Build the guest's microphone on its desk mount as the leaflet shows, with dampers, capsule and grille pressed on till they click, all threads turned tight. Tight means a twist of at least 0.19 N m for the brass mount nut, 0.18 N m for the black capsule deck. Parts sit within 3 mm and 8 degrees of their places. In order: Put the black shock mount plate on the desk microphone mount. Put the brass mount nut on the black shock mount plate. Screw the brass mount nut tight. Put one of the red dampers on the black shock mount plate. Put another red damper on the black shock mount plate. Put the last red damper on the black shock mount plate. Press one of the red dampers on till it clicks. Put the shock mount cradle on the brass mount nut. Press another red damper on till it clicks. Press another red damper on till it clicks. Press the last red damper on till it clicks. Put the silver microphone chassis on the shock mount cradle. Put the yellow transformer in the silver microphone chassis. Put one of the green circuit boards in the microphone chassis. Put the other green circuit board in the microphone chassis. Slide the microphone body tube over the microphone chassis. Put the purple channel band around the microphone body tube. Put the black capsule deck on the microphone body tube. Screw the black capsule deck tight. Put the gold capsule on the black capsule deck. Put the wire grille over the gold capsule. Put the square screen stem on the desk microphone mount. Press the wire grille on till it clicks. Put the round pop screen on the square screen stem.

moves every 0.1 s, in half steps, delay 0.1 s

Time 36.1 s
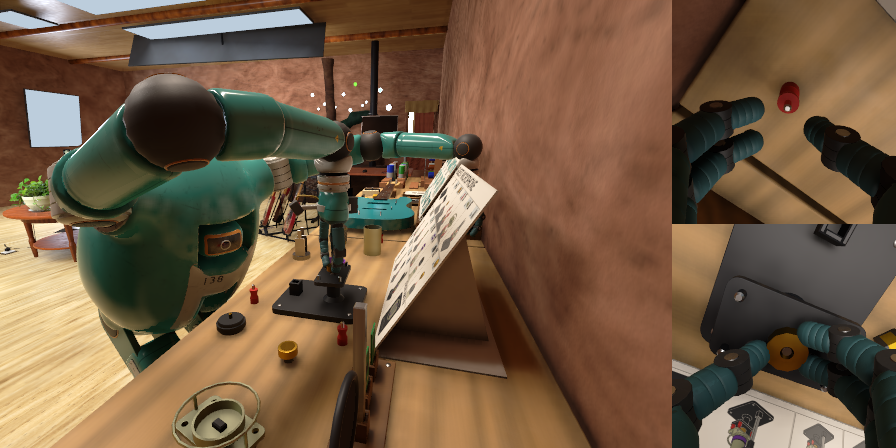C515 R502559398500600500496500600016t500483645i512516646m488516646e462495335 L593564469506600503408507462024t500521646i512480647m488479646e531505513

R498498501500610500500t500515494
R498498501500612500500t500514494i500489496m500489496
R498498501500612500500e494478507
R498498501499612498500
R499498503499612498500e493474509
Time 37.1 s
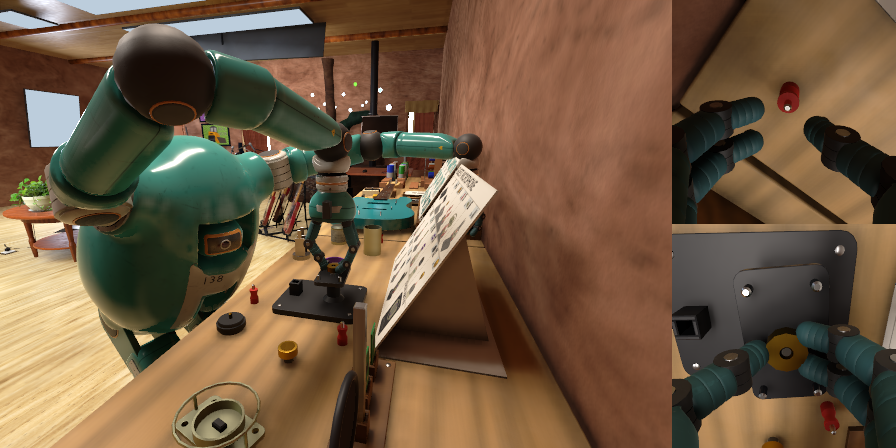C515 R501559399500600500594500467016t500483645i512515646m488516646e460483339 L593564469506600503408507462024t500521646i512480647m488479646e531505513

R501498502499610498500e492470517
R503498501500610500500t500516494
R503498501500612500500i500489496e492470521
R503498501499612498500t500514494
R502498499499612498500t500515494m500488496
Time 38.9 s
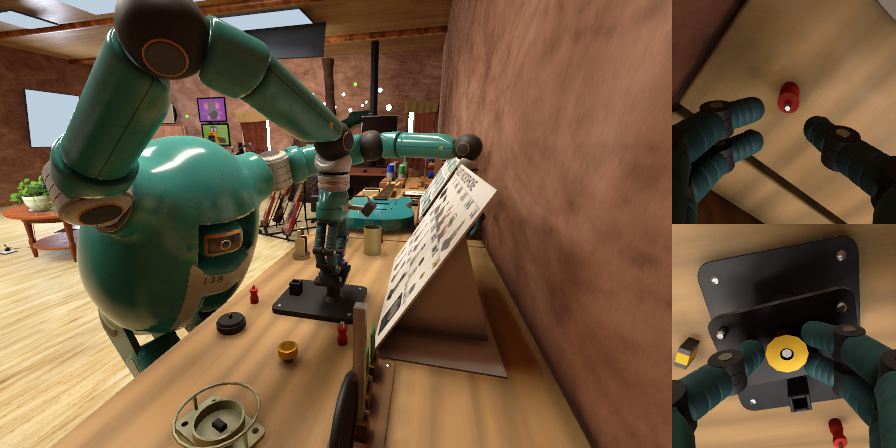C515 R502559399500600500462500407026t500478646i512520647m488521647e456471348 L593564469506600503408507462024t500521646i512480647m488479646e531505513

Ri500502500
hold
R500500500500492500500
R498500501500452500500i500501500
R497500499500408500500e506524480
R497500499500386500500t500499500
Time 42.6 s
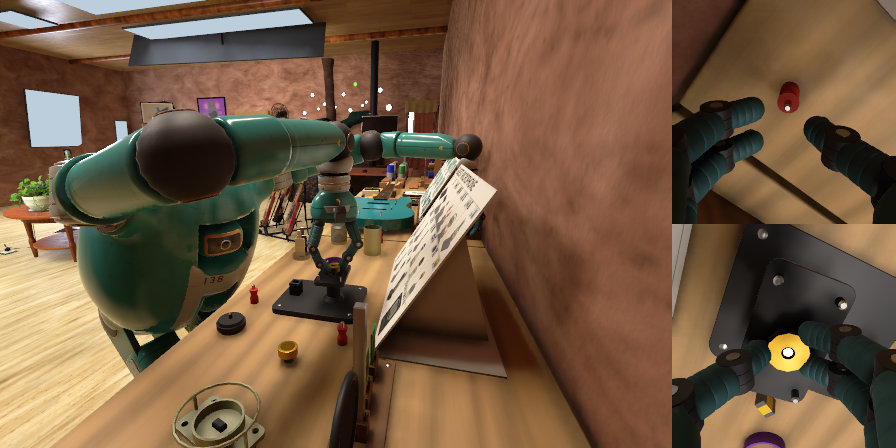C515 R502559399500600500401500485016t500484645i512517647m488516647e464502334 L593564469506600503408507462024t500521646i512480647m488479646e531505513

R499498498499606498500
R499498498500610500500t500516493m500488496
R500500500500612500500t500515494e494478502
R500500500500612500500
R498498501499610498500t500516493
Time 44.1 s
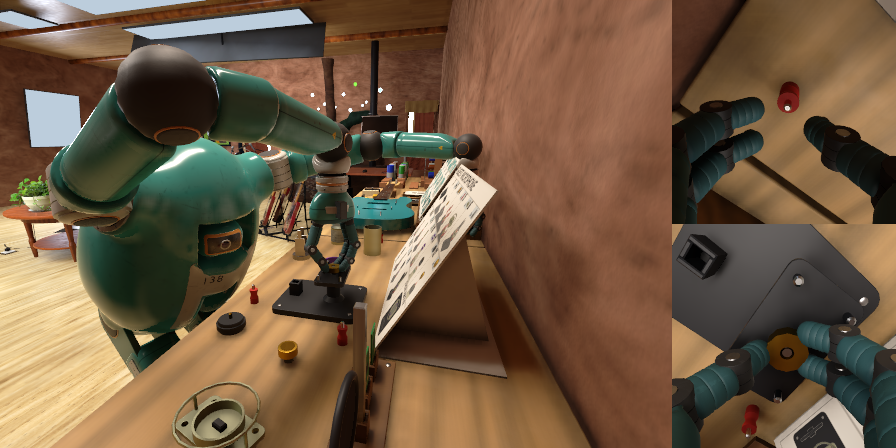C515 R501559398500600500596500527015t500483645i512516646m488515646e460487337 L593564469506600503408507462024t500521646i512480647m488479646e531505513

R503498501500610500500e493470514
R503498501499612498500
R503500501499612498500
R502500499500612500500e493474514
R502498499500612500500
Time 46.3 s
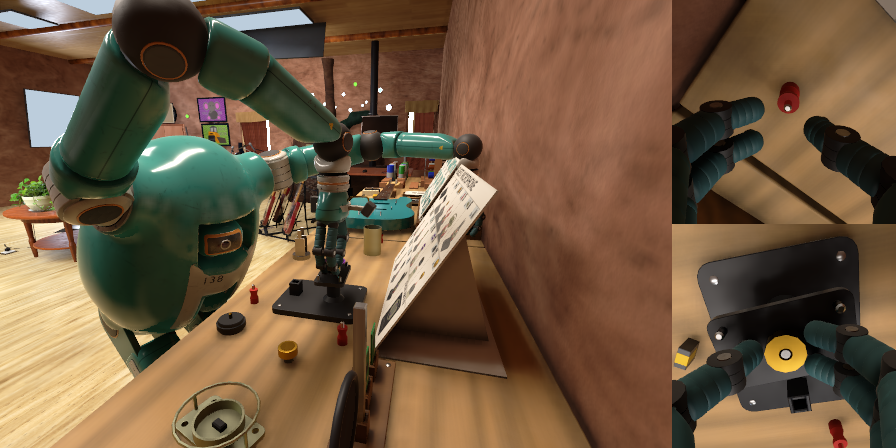C515 R502559399501600500462500407028t500477645i512522646m488522646e456472346 L593564469506600503408507462024t500521646i512480647m488479646e531505513

Ri500501500
R500502500500492500500
R498500501500452500500
R498500501498408501500e506520484
R498500501499386503500
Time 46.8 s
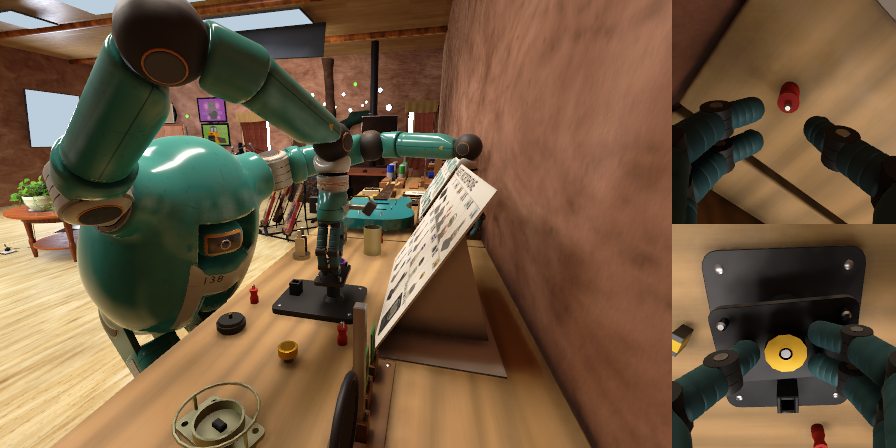C515 R502559399501600500485500401030t500476646i512523646m488523647e457473345 L593564469506600503408507462024t500521646i512480647m488479646e531505513

R498500501501380502500e509530481
R499500498500380500500
R499500498500382500500
R499502498500382500500e507526486
R499502498500380500500
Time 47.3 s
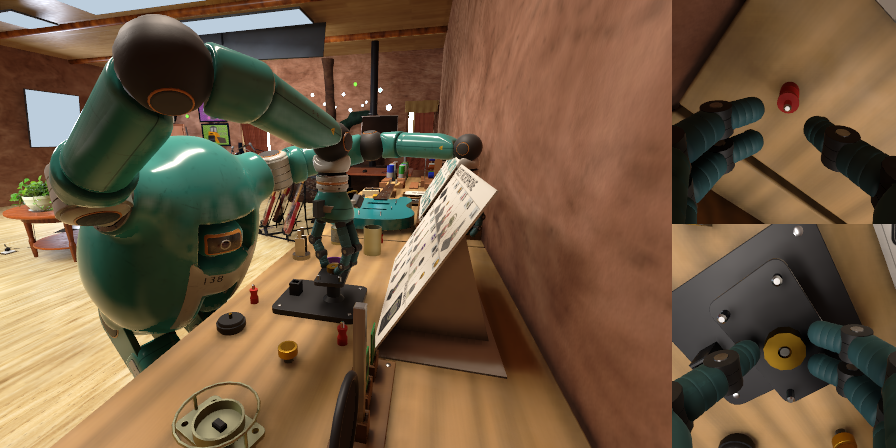C515 R502559399501600500587499450030t500476646i512523646m488523647e459482339 L593564469506600503408507462024t500521646i512480647m488479646e531505513

R497500499500380500500
R499500498501382502500e507530486
R502500499499382503500
R502500499500380500500e506522493
R502500499500380500500
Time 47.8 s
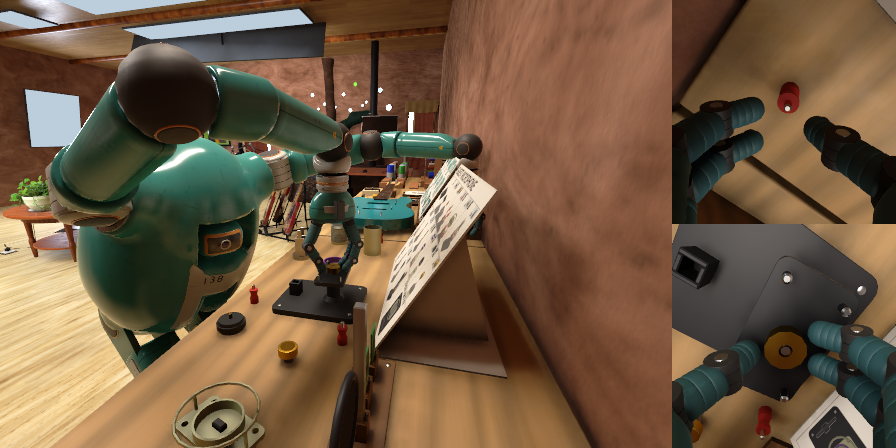C515 R501559398500600500584500555030t500476646i512523646m488523647e461489336 L593564469506600503408507462024t500521646i512480647m488479646e531505513

R501500497500380500500
R502500499500380500500e507522495
R502500499500382500500
R501500502498382501500
R501502502500380500500e506518498
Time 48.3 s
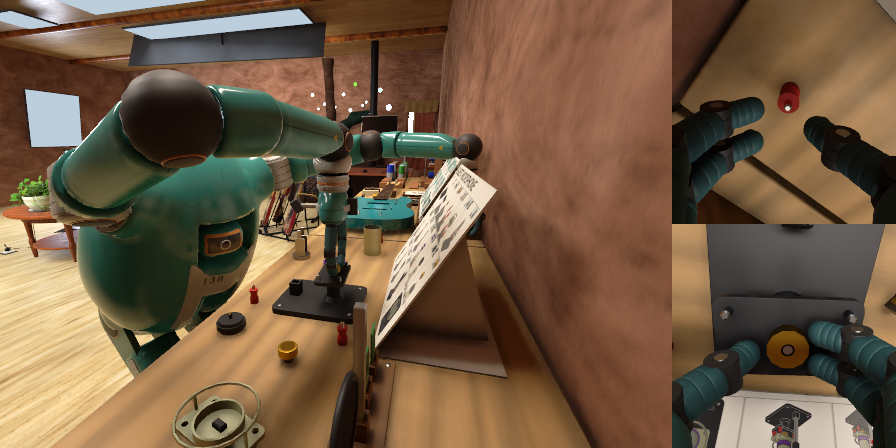C515 R502559398501600500501500600030t500476646i512523646m488523647e462494334 L593564469506600503408507462024t500521646i512480647m488479646e531505513

R503500501500380500500
R503500501500382500500
R501502502498380501500e507518501
R501500502498380501500
R501498502500380500500
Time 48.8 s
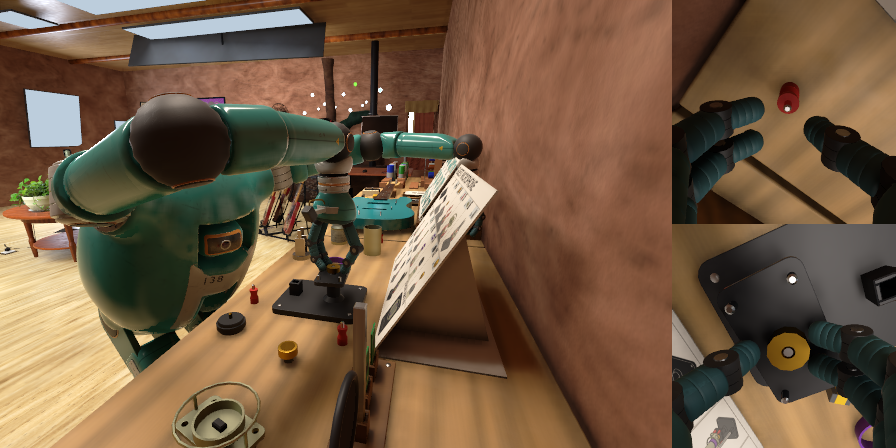C515 R502559398500600500407501536030t500476646i512523646m488523647e464501334 L593564469506600503408507462024t500521646i512480647m488479646e531505513

R501500502501388502500t500505500i500496500m500495500e504514500
R500502500500424500500t500511500i500489500m500489500
R501500502500464500500t500510496i500493498m500492497
R500500500500488500500t500522490i500483494m500483493
Rt500532480i500474487m500474487
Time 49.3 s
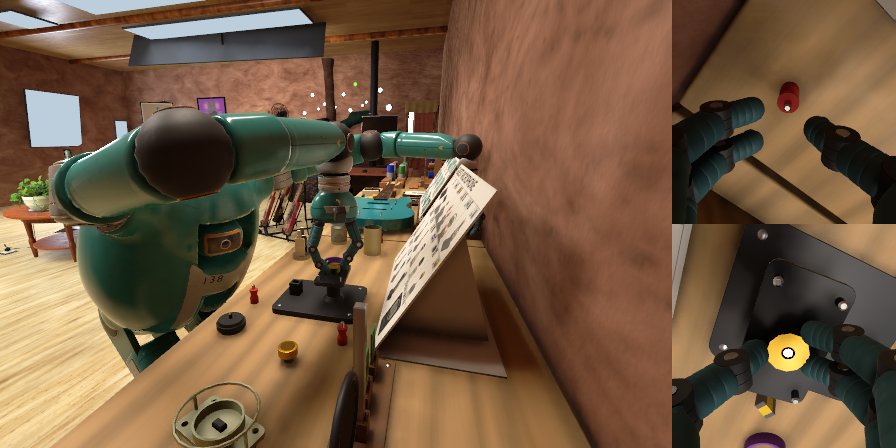C515 R502559399500600500402500479019t500482645i512518647m488518647e465503334 L593564469506600503408507462024t500521646i512480647m488479646e531505513

Rt500534478i500471486m500472486
R500498500t500534478i500471485m500471485
Ri500472486
R500496500500508500500t500533479
R500496500500546500500
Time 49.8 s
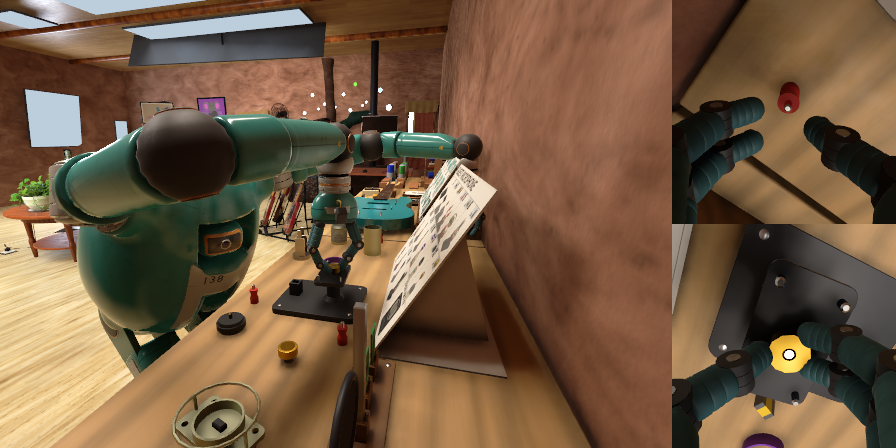C515 R502559399500600500402500481014t500485644i512516645m488516646e465503334 L593564469506600503408507462024t500521646i512480647m488479646e531505513

R500498500499590498500
R499498498499612498500e494478501
R499496498499616498500
R498498501500614500500
R498498501502616499500e494482501
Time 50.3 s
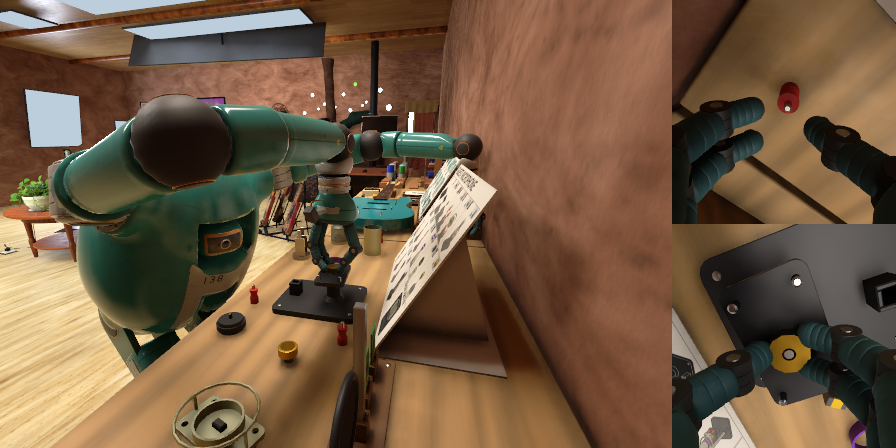C515 R502559398500600500420500560014t500485644i512516645m488516646e464500334 L593564469506600503408507462024t500521646i512480647m488479646e531505513

R498496501501616497500
R499496503499616498500e493474503
R501498502500616500500
R501498502500616500500
R501496502499616498500e495474509
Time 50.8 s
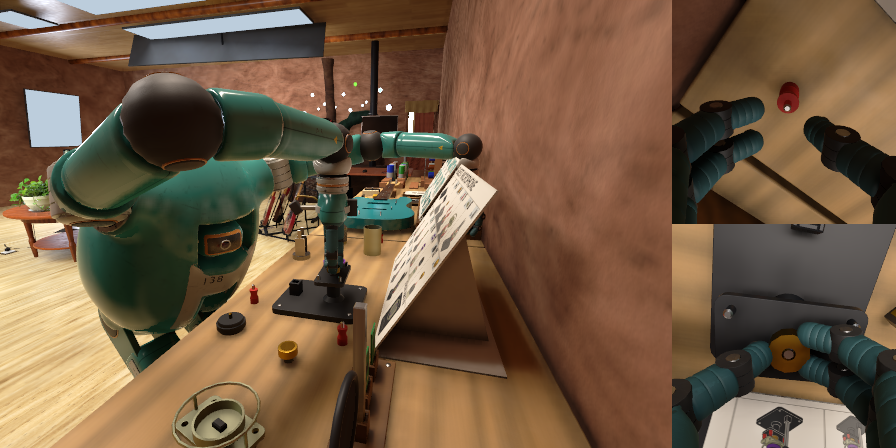C515 R501559398500600500514500599014t500485644i512516645m488516645e462495334 L593564469506600503408507462024t500521646i512480647m488479646e531505513

R501496502499616498500
R501498502500616500500e493470509
R503498503500616500500
R503496503499616498500
R503496501499616498500e494474511
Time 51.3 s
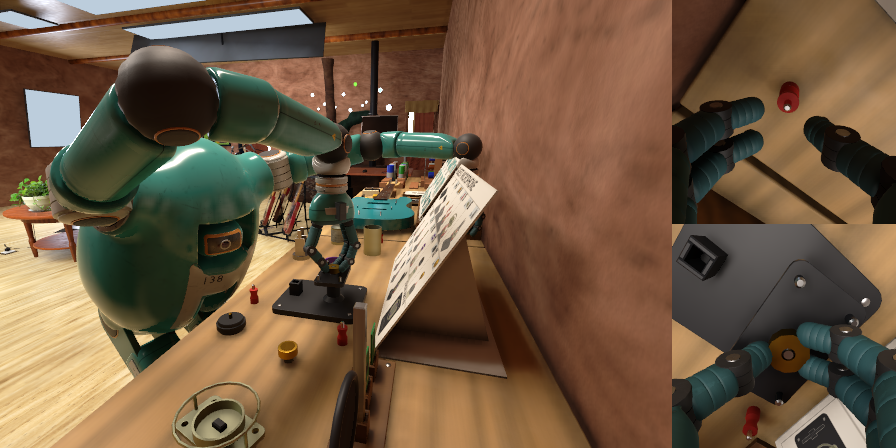C515 R501559398500600500596500526014t500485644i512516645m488516645e461488337 L593564469506600503408507462024t500521646i512480647m488479646e531505513

R504498500500616500500
R504498500500616500500e494470516
R504496500499616498500
R504496500499614498500
R504496498500600500500e493476514
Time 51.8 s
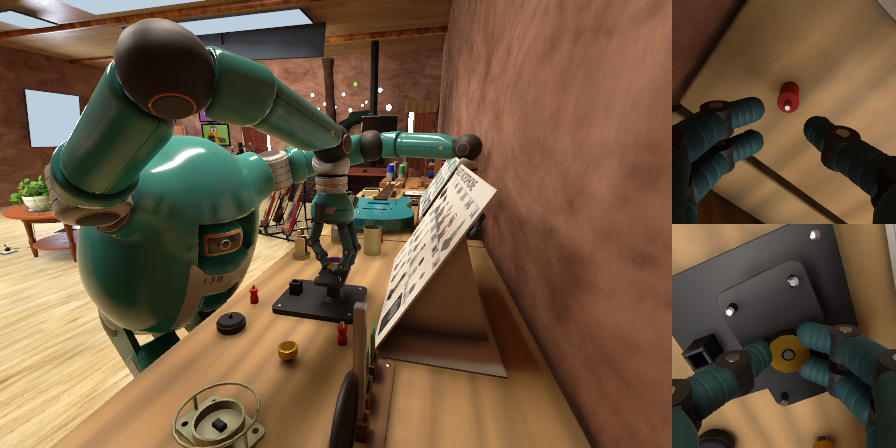C515 R501559399500600500570500429014t500485644i512516645m488516645e459481340 L593564469506600503408507462024t500521646i512480647m488479646e531505513

R504496498500584500500
R504496498500566500500
R503496497500550500500
R503496497500530500500
hold
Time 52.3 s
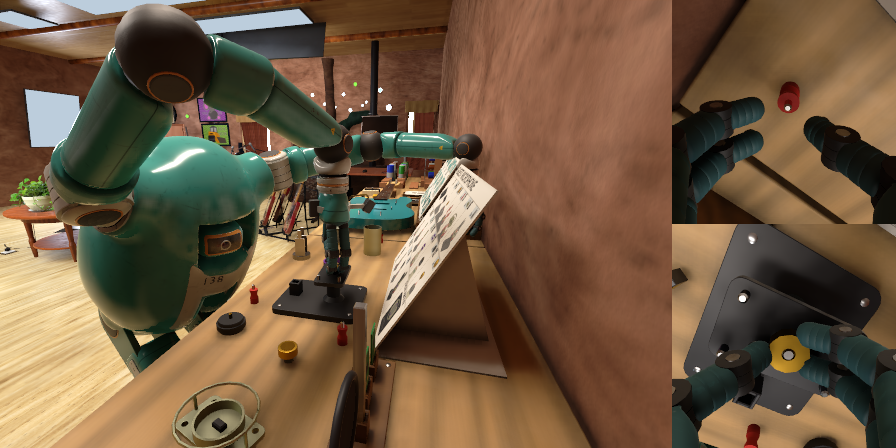C515 R502559399500600500524500403014t500485644i512516645m488516645e458477343 L593564469506600503408507462024t500521646i512480647m488479646e531505513

hold
R501496497499516498500
R501496497499530498500
R501496497500524500500e496488506
hold
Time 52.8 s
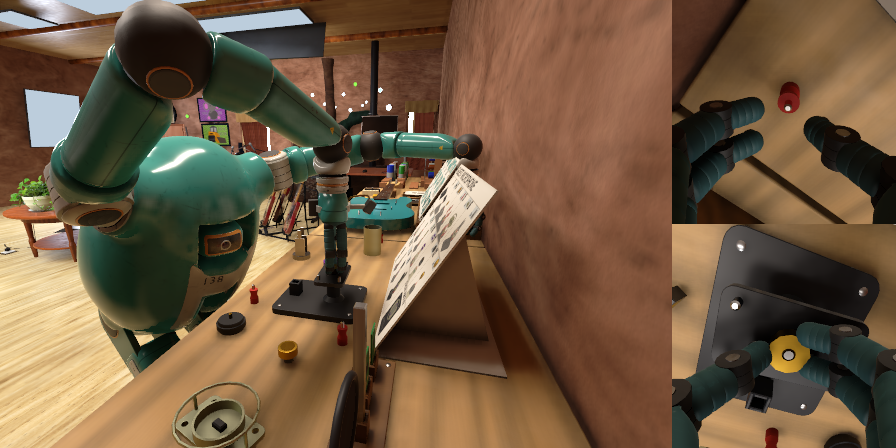C515 R502559399501600500511500401015t500485644i512516645m488516646e458477343 L593564469506600503408507462024t500521646i512480647m488479646e531505513

hold
hold
R501496497500516500500
R501496497500530500500
R501496497500524500500
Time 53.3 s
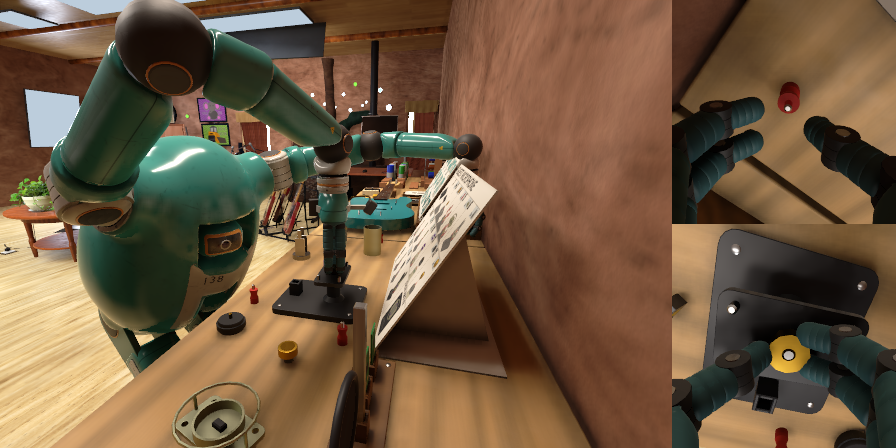C515 R502559399500600500503500400015t500484644i512516645m488516646e458476344 L594564469506600503408507462024t500521646i512480647m488479646e531505513

hold
R501496497500504500500
hold
Rt500526486i500479490m500477490
Rt500509496i500492497m500492497
Rt500499500i500501500m500501500
Rt500498500i500502500m500502500
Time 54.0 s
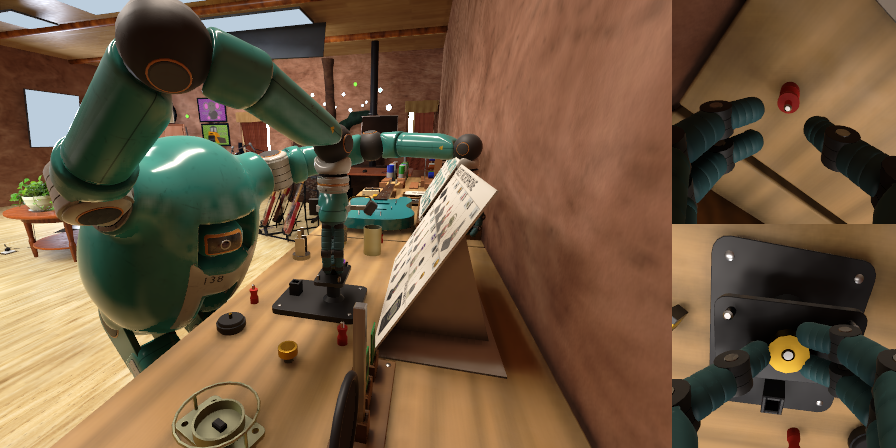C515 R502559399500600500496500400018t500482644i512516646m488517646e458475344 L593564469506600503408507462024t500521646i512480647m488479646e531505513

Rt500498500i500504500m500503500
hold
hold
hold
R499496498t500501499
R497476493
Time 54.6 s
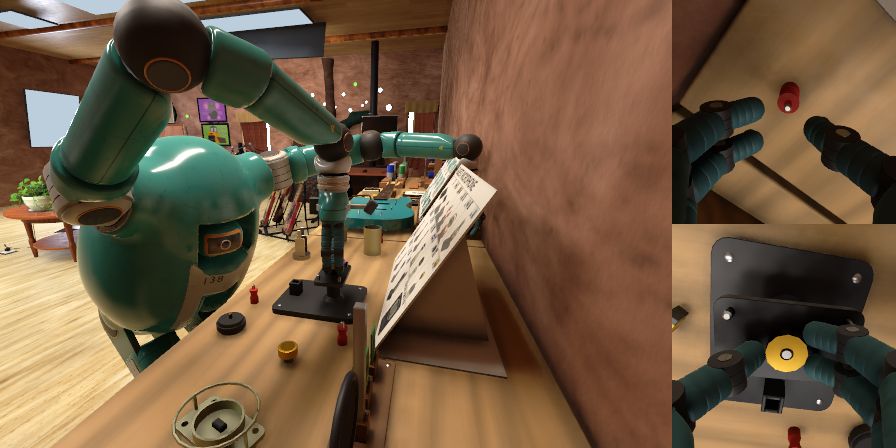C515 R502559399500600500495500400023t500480645i512520646m488520646e457475344 L593564469506600503408507462024t500521646i512480647m488479646e531505513

R493452483t500498501i500502501
R482448458t500502500i500499500m500498499
R469456433t500507498i500494499m500494498
R461472410t500501500i500498500m500499500e434512424
R457484401t500497502i500501501m500502502
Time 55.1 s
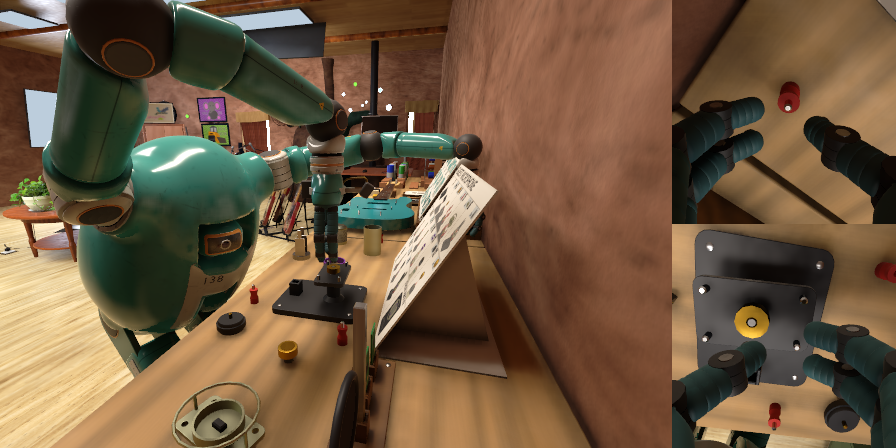C515 R497548388501600500495500400017t500483643i512518645m488517645e445473332 L593564469506600503408507462024t500521646i512480647m488479646e531505513

R455500397m500504502
R456508399
R456516399
R456518399t500499500i500501500e423526453
R457518401e422526460
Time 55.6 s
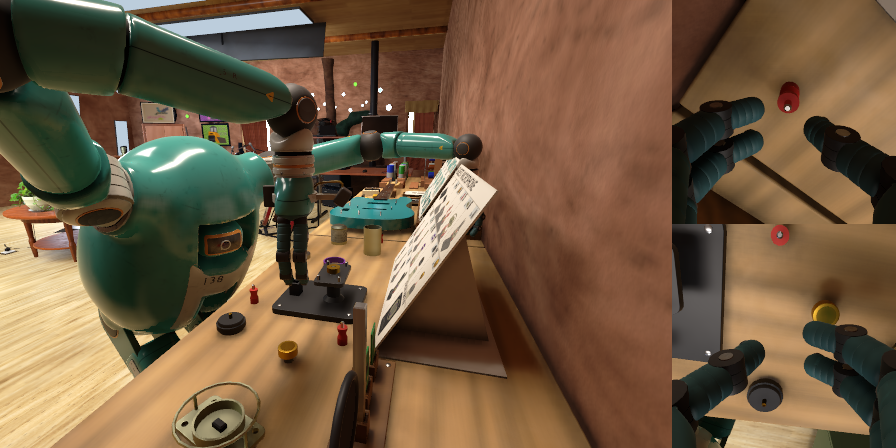C515 R487549363501600500495500400024t500479646i512520647m488520647e429479317 L593564469506600503408507462024t500521646i512480647m488479646e531505513

R459516406e427528467
R466514423e439524476
R475510443
R487504471
hold
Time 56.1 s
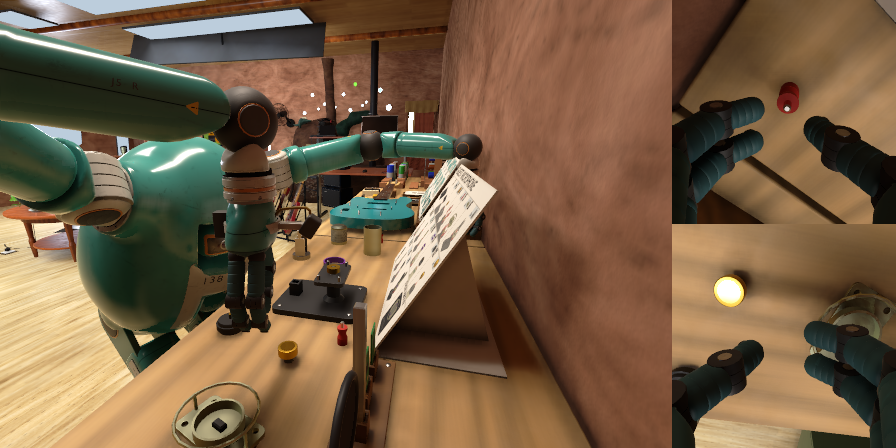C515 R478553341501600500495500400025t500478646i512520647m488520647e410485309 L593564469506600503408507462024t500521646i512480647m488479646e531505513

hold
hold
R500500500501500502500
L499502498
R500500500500500500500 L498516494
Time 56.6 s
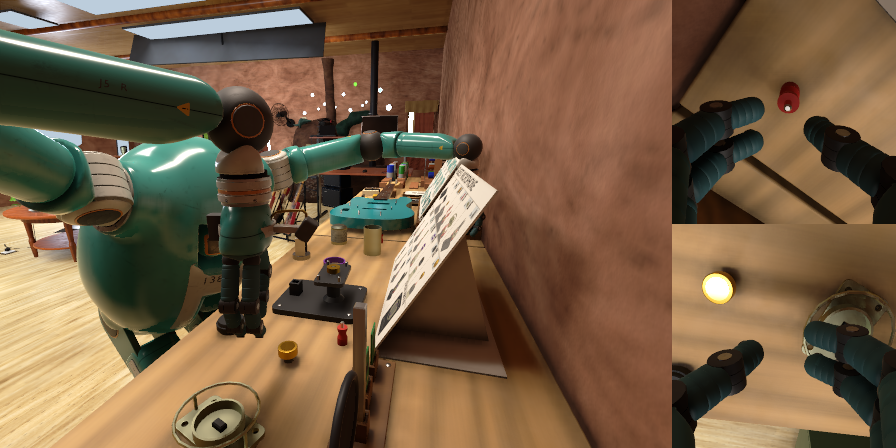C515 R477553340500600500495500400025t500478646i512520647m488520647e410486308 L593564469506600503408507462024t500521646i512480647m488479646e531505513

L498530490
L499538492
L499538498
L498538501
L500534500t500495500i500504500m500504500
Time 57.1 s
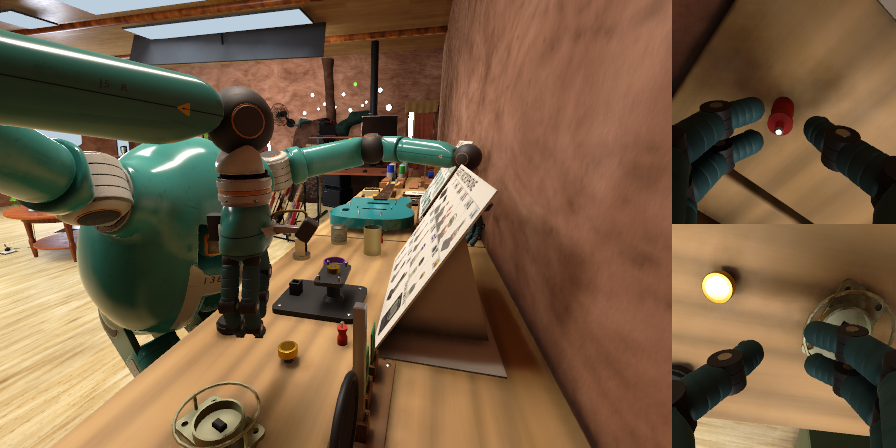C515 R477553340500600500495500400025t500478646i512520647m488520647e410486308 L593572468506600503408507462024t500521646i512480647m488479646e532508513

L500522500i500505500
L500508500t500495500i500505500m500505500
L500502500t500495500i500505500m500505500
Lt500495500i500505500m500504500
Lt500495500i500505500m500505500
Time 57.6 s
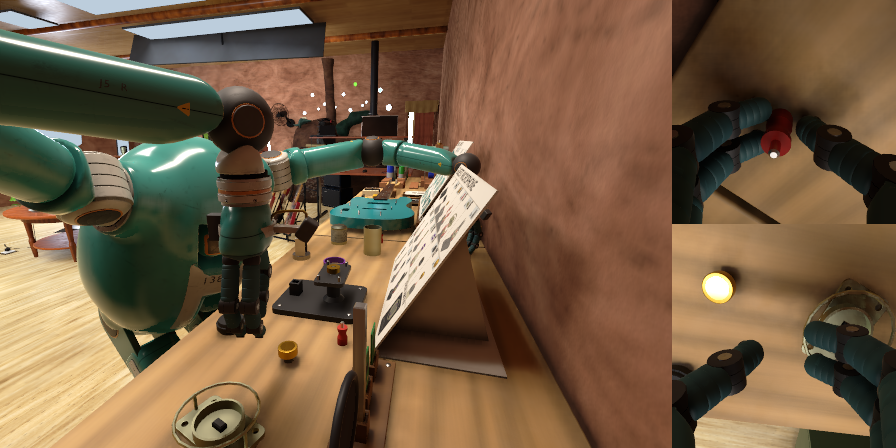C515 R477553340500600500495500400025t500478646i512520647m488520647e410486308 L593576467506600503408507462012t500515646i512486647m488485646e532509513

Lt500499500i500504500m500505500
Lt500497498i500502499m500502499
L498496501t500494497i500504498m500503498
L492472506t500490495i500505497m500505497
L478446514t500491497
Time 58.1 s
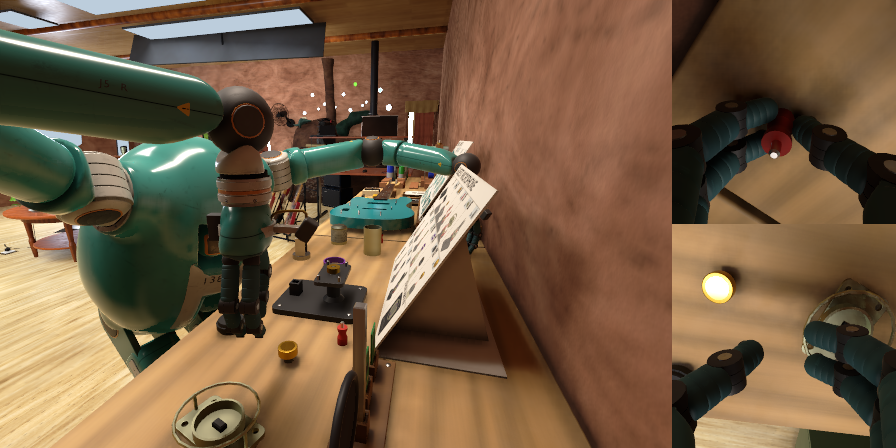C515 R477553340500600500495500400025t500478646i512520647m488520647e410486308 L593575468506600503408507462008t500513645i512488647m488487646e532509513

L447440534t500492497i500506498
R500500500 L418450551
L404456559m500506498
L397458554499502503500
L388462529499506503500
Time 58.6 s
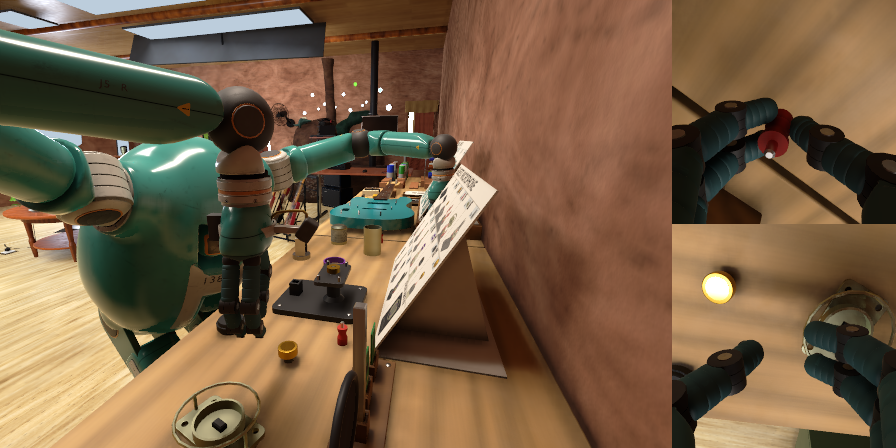C515 R477553340500600500495500400025t500478646i512520647m488520647e410486308 L574561479507600503408508463007t500511645i512488646m488487646e518502534

L384466500499508503500
L393476459501510502500
L406484423501512502500
L419492400501514502500e537488455
L428496394499514503500e547486438
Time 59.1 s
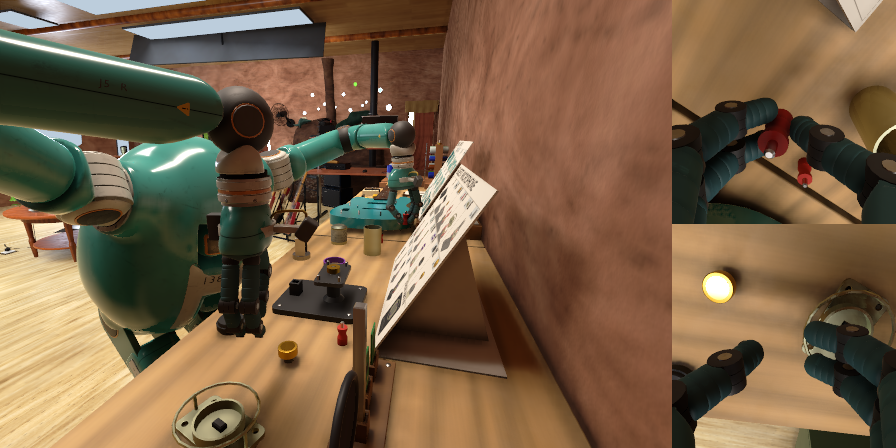C515 R477553340500600500495500400025t500478646i512520647m488520647e410486308 L549555473508600502405508470007t500511645i512488646m488487646e513500538

L431496391499514503500e552486425
L430500393499514503500e552488410
L431498391500514500500
L431498392500514500500
L431498392498514501500
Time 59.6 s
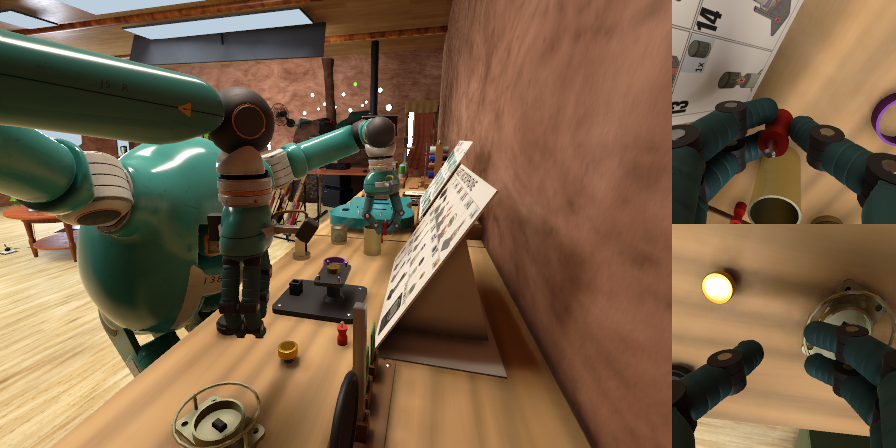C515 R477553340500600500495500400025t500478646i512520647m488520647e410486308 L529554441507600502402508484007t500511645i512488646m488487646e529496511

L431498392499514503500e526486380
L430498393498516501500e515482378
L434498398500514500500e505484380
L444500417500512500500
L460498439498508501500
